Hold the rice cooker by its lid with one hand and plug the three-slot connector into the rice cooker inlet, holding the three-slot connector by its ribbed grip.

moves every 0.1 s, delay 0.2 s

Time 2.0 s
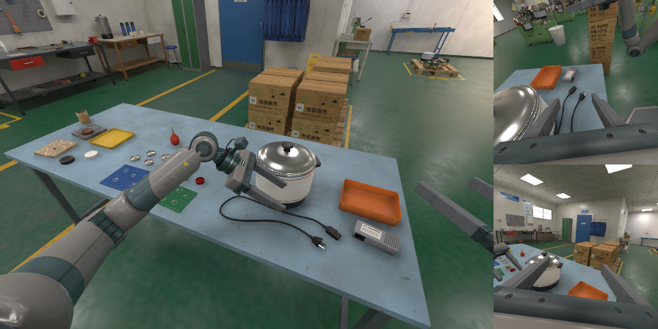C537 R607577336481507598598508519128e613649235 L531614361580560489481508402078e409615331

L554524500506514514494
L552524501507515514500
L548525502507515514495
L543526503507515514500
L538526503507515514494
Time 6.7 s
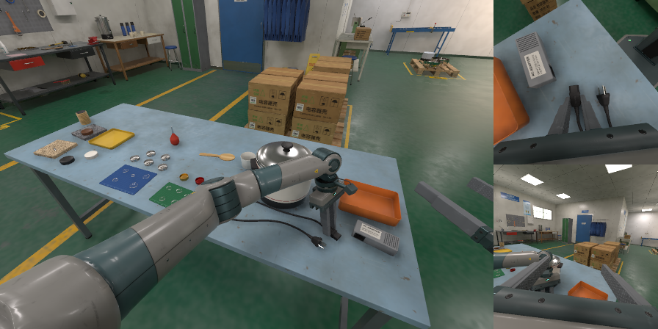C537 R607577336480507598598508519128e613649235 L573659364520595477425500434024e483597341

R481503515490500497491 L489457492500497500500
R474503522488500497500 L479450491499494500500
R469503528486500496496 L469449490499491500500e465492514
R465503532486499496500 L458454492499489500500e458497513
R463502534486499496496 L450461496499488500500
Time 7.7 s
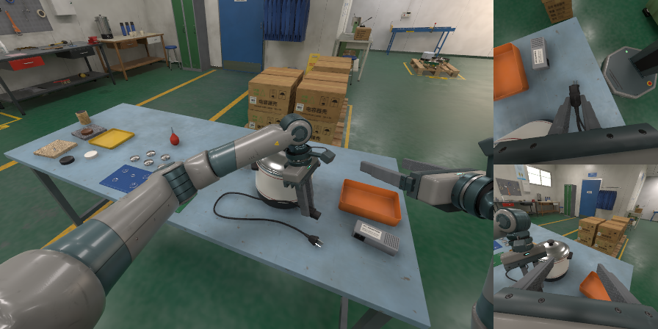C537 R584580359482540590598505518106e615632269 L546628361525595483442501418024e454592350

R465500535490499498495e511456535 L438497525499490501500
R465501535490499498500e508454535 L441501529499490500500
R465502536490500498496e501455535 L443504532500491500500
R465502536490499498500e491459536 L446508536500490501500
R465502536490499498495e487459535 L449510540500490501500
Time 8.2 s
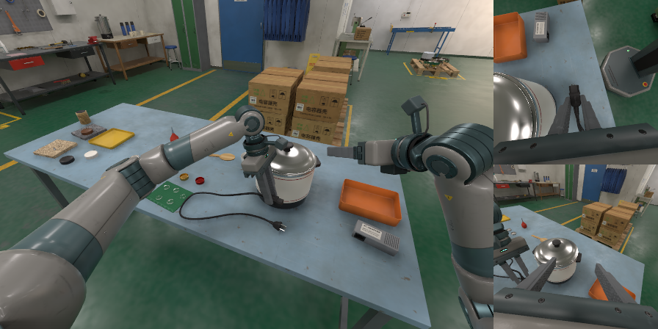C537 R568581375484554582598504517093e618614287 L518626371528595486455499410024e428589349

R466503536489499498500e480462535 L454514544500490501500
R467504536489499497496e474465534 L459516548501490501500
R467506536488499498500e473463532 L467520551501489501500
R468508535488499498495e471463530 L473523554501488501500
R471511534487500497500 L483527554501488501500
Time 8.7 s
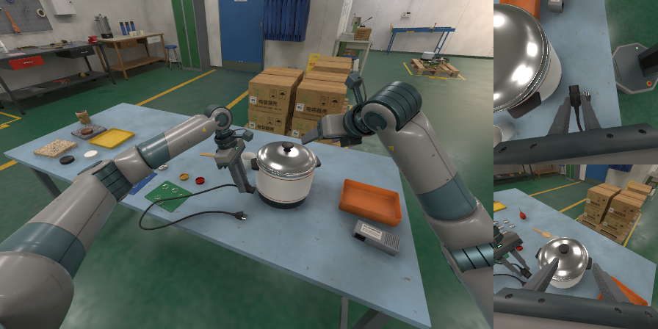C537 R553583392486568572599502517084e612596303 L497633390529595489470499405024e414588346

R473514532487499497500 L491530554502488501500
R478515527487499497500 L499532550502488501500
R483515522488499498496 L504533544502488501500
R489512514491500499500 L507527531502490501500
R494508507494500499500 L507519520502493501500
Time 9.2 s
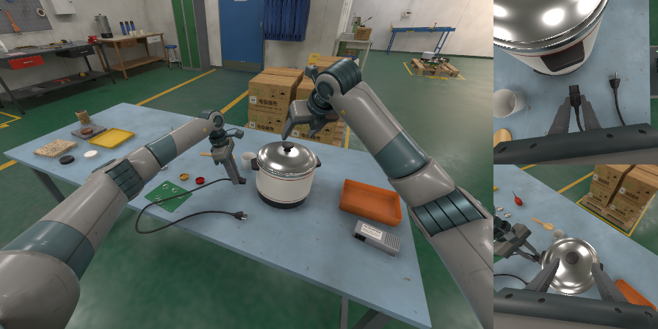C537 R541589406490582556599500517075e597581315 L491646414530595494487498401024e421589347

R498504502 L506509510
hold
hold
hold
hold
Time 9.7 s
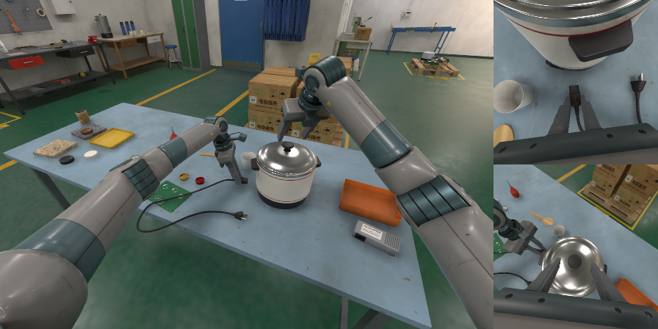C537 R539592409492587549599500517075e590576318 L493653422529596498495499400024e430589349

hold
L501498498
R501498498 L502498497
R501498497 L503498497
hold
R501498498
hold
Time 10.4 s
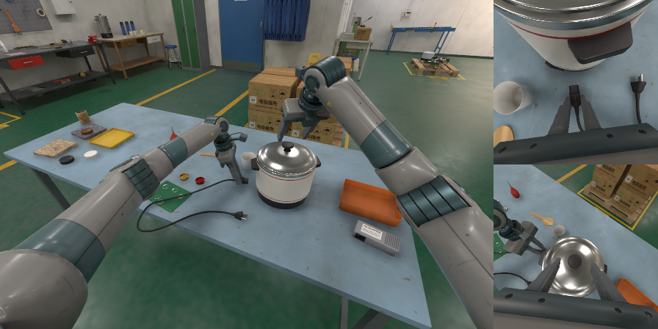C537 R539592409492586550598500517075e590576318 L493653421529596498495499400024e430589349

hold
R500501500
R500504501500500500494
R499510504
R499515506500500500494
R498519508
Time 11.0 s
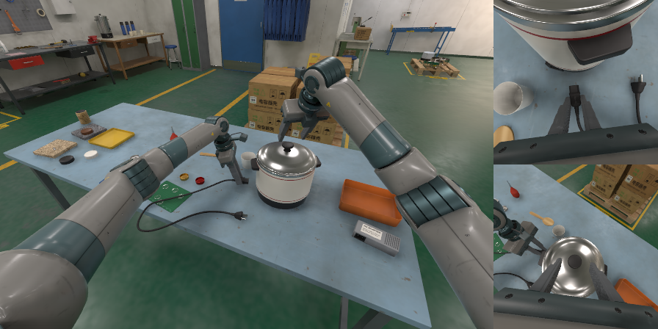C537 R538593410492586550598500517069e590577318 L493653421529596498495499400024e430590349

R498521509500500500495
R499521508
R499519507
R500514504
R500509502
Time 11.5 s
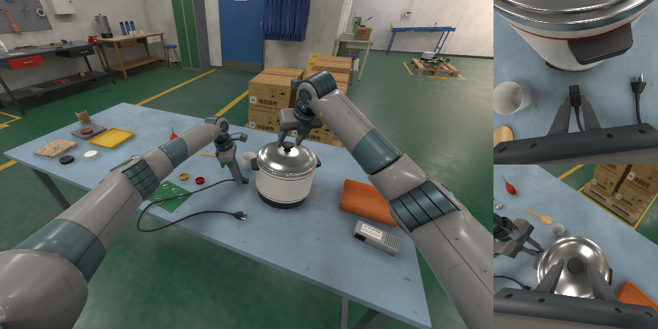C537 R537602414492587549598500517058e587580318 L493653421529596498495499400024e430590349

R500504500
hold
hold
R501499499500500501460
R501499499500500501460
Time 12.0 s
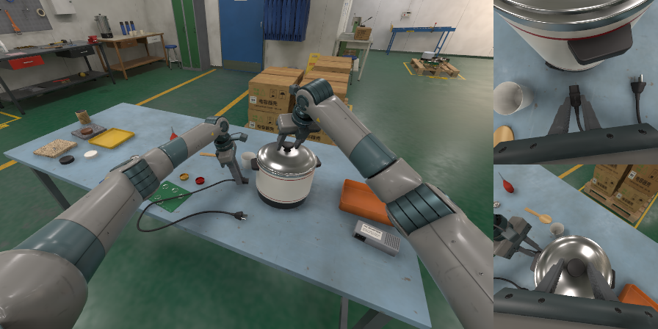C537 R537606415492587549598500517058e587581318 L493653421529596498495499400024e430590349

R501499498500500500460
R501499498500500500490
R501499498500500500490
R501498498500498500490
R501497498500496500500
R500496498500492500500
R500495498501489500500
R499494498501486500500
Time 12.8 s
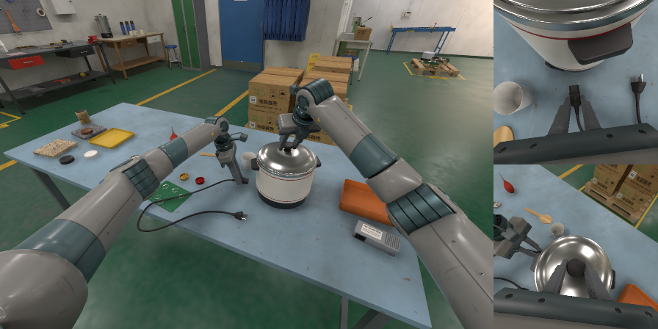C537 R537606415491587549598500518042e587581318 L494653421529596498495499400024e430590349

R499494498501483501500
R499494498501482501500
R499495498501482500500
R499496497501483500500
R499498497501486500500
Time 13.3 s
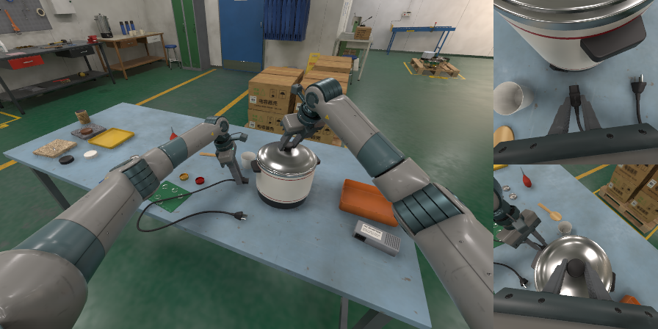C537 R537606415481587546593500537042e590581317 L493653421529596498495499400024e430589348

R500498497501489500500
R500499497500492500500
R501501498e495502501
R500504499
R500509500
